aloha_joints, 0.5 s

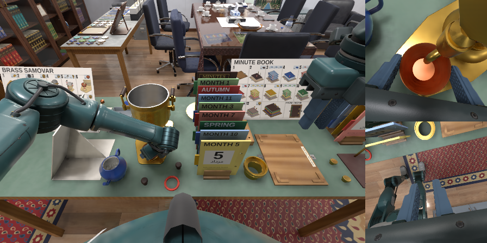R joints 106 65 -81 124 -70 106 -119, 342 -258 380, 0 0 -100, 1 -100 0, 22. L joints 84 12 -125 87 -125 76 -43, 506 127 60, 41 40 -82, 70 -71 1, 77. Torso joints 479. Base. Head 0 45. Camera 111 0 610, 71 0 -70, 0 -100 0
[1.462, 0.201, -2.183, 1.514, -2.178, 1.334, -0.756, 0.70, 1.854, 1.140, -1.405, 2.160, -1.226, 1.849, -2.071, 0.20, 0.479, 0.000, 0.000, 0.000, 0.001, 0.782]

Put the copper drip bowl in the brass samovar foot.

[1.463, 0.208, -2.185, 1.505, -2.180, 1.324, -0.767, 0.61, 1.854, 1.140, -1.405, 2.160, -1.226, 1.850, -2.071, 0.20, 0.480, 0.000, 0.000, 0.000, 0.002, 0.781]
